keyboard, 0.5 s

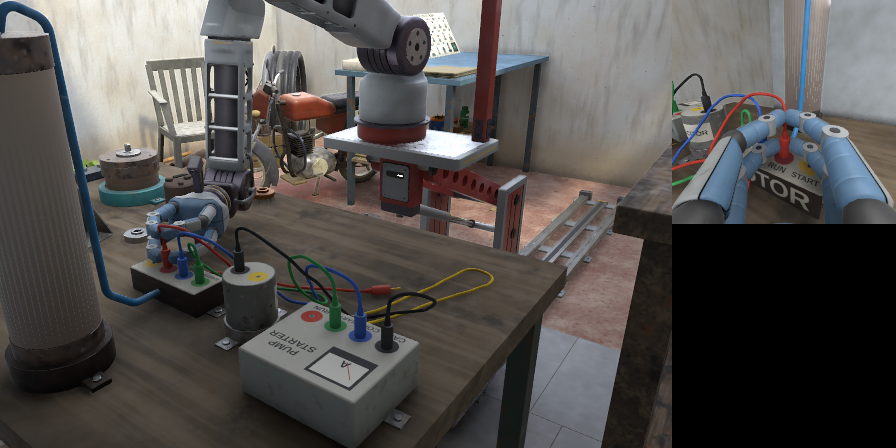R -238 321 727, -17 -2 -99, -99 -1 17, 0, tips 19 -4 147, 18 7 148, -18 11 146, -18 -10 146. Camera 395, 0 38 93, 100 1 0

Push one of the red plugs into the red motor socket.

> f10
